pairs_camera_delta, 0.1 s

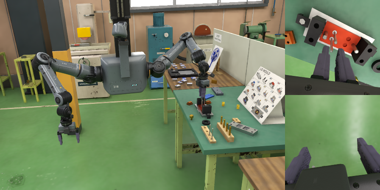R -455 290 1502, 4 93 36, -99 9 -12, 94. L 426 1 1709, 5 93 36, 31 33 -89, 16. Base. Camera 1574, -4 -93 -36

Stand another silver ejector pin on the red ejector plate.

R: position x=+0 y=+0 z=+0 | L: position x=-2 y=-3 z=-26 rotation rx=+0.0 ry=+0.0 rz=+0.1
